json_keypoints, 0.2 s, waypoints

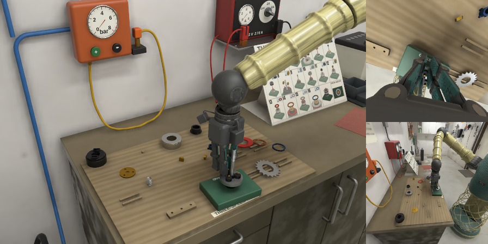R 627 -206 80, 0 0 -100, -23 -97 0, 14. Camera 251 449 654, 53 -68 -51, -78 -62 1
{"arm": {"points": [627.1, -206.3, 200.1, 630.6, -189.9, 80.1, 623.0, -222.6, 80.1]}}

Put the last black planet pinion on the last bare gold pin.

{"arm": {"points": [627.2, -206.4, 199.1, 632.3, -183.1, 79.0, 621.4, -229.9, 79.1]}}
